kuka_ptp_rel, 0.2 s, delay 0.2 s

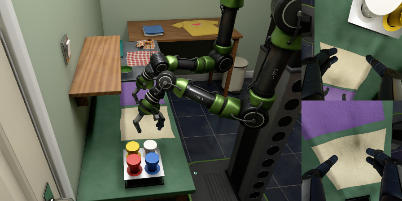R joints -14 -6 111 -16 -69 -155, 474 -150 67, -2 1 -100, -98 18 2, 69, tips 0 -43 145, 12 43 146, -12 43 147. L joints -24 -2 111 -22 -76 -146, 483 88 98, 0 -1 -100, 98 20 0, 69, tips 0 43 145, 12 -43 147, -12 -42 147. Torso joints 678. Base. Camera 563 868 800, -9 -81 -58, -99 12 -1

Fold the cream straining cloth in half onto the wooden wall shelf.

R: PTP_REL {A1 0.34, A2 -0.19, A3 -0.53, A4 0.63, A5 1.03, A6 -1.20}
R: GRIP(69.5)
L: PTP_REL {A1 -2.40, A2 1.08, A3 -3.29, A4 -0.77, A5 1.55, A6 0.73}
L: GRIP(69.3)
